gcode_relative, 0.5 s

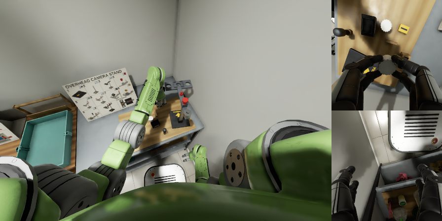R 216 -249 647, 0 0 -100, 0 100 0, 126, tips 18 -74 147, 18 74 147, -18 74 147, -18 -74 147. L 544 -20 1023, 1 -1 -100, 87 49 0, 16, tips 19 16 145, 18 -16 145, -18 -17 146, -18 18 145. Base. Head -7 59. Camera 99 -9 1657, 51 -7 -85, -13 -99 0

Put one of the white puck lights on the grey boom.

T2 G91 G1 X42.8 Y-12.7 Z95.0 A0.0 B0.0 C-6.0 S1.3
T2 M100 (thumb) -0.2 4.5 2.7
T2 M100 (index) 0.0 -7.6 3.9
T2 M100 (middle) 0.0 -6.8 3.9
T2 M100 (ring) 0.0 6.7 3.9
